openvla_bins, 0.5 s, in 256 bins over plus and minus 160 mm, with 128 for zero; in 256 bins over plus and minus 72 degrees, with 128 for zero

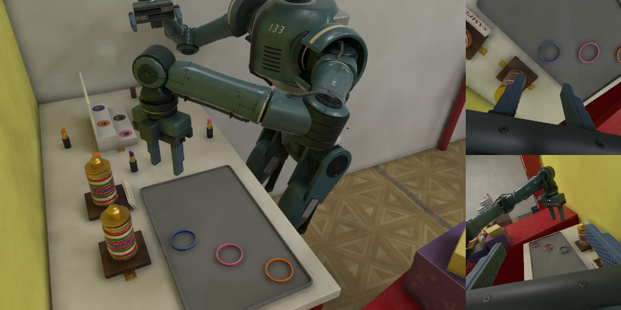R -202 -354 1034, 25 62 -74, -97 20 -16, 110. L -134 17 785, 0 81 58, 83 33 -45, 50. Base. Camera 703, 0 -81 -59

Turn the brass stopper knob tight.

done
